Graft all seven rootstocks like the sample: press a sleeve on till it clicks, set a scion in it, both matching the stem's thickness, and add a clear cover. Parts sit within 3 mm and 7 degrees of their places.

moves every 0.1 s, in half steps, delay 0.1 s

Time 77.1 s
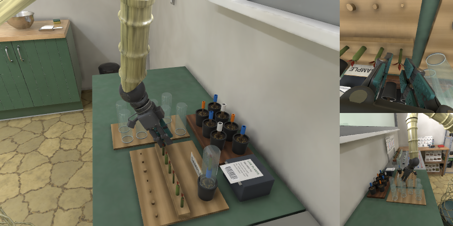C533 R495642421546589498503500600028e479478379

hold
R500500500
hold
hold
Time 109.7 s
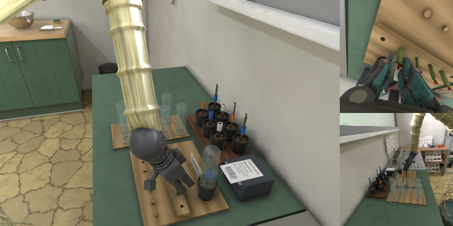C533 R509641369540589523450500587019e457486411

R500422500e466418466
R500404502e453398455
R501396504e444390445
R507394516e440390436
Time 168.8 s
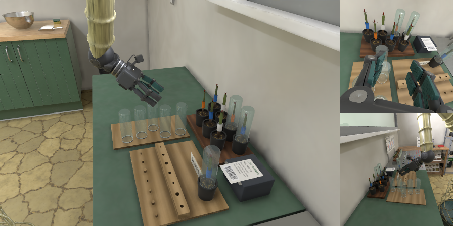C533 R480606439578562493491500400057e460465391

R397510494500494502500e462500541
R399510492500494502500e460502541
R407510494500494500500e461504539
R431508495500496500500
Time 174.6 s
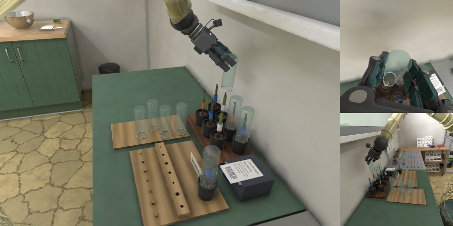C533 R553580459576562481476500403045e478474376

R500500502
R500502502
R500510502
R500522502
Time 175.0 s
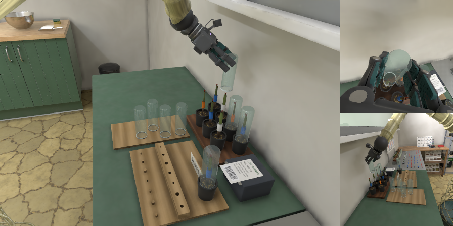C533 R554581459576562481476500403045e478474376

R500542502e509526514
R500560502e512536519
R502574502e511540525
R500574502e511540527
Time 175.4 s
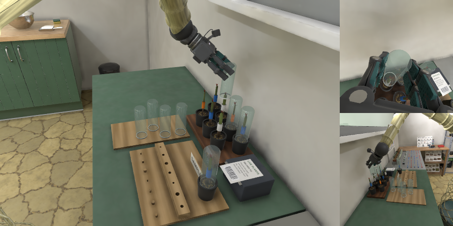C533 R554594459576562481476500403045e480482381

R498572502e511542525
R498566500e509540523
R500548500e505530515
R500530500e504520509
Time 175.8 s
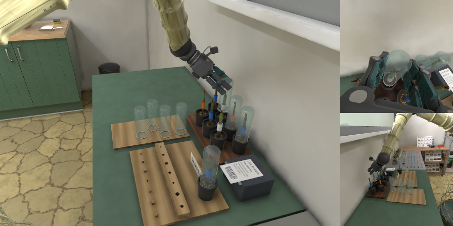C533 R554608459576562481476500403045e482490386

R498514500
hold
hold
hold
R498506500
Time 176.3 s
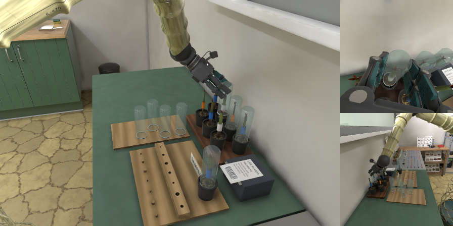C533 R554610459576562481476500403045e482491386

R498516498
R498520498
R498518500
R498516500
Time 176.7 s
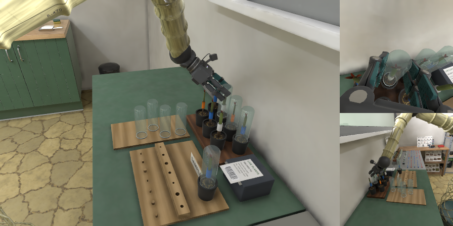C533 R554613459576562481476500403045e483493387

R498514500
R498510502
R500508502
hold
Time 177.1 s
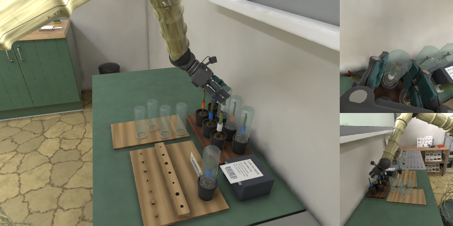C533 R553615459576562481476500403045e482494388

R500508500
R500506500502500502512
R500504500
R500498500
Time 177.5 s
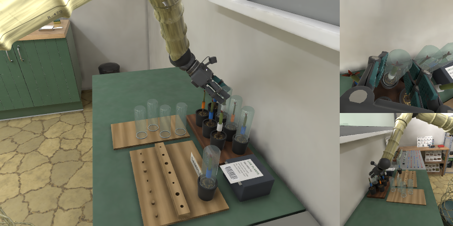C533 R554616459576562481476500403058e483494388

hold
hold
hold
hold
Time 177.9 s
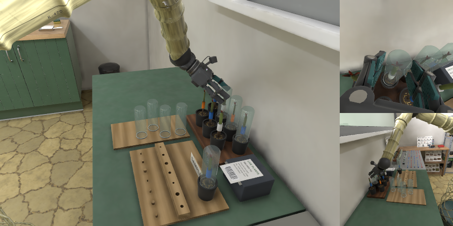C533 R553615459576563482476500403057e483494388

hold
hold
hold
R489490504
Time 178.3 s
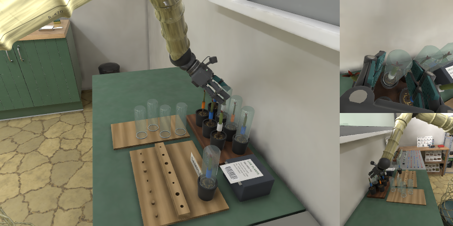C533 R553615459576563482476500403057e483494388

R476480505e494486499
R453466508e486470497
R435456508e477458501
R416454508e471452502
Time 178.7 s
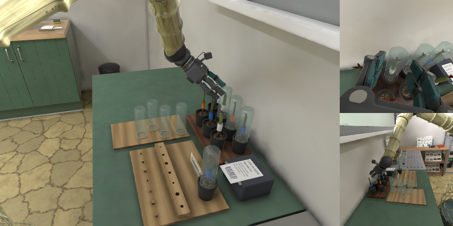C533 R544608461576563482477500403057e479487388

R407460504e469452501
R404468498500496500500e469454501
R404478491498492500500e470454498
R401488487498488500500e472458496
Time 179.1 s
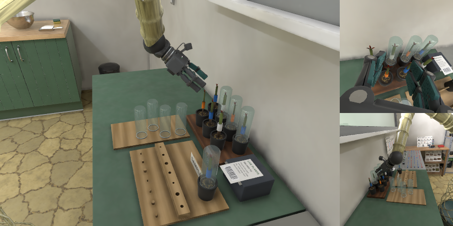C533 R527602461577562484479501402057e474479387

R399496482500484500500e472462496
R398504478500484500500e474466498
R402512472500486500500e477474503
R404518471500486502500e478480507
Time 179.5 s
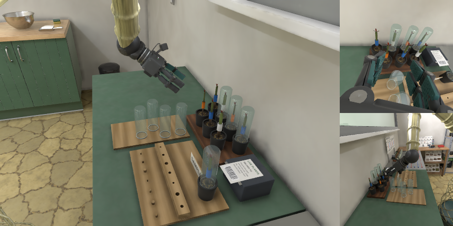C533 R505601456578562493490501400057e468471387

R404520471498486502500e477486511
R404520471498486500500e478490516
R404520469500486500500e477492520
R410520470500486500500e477494522
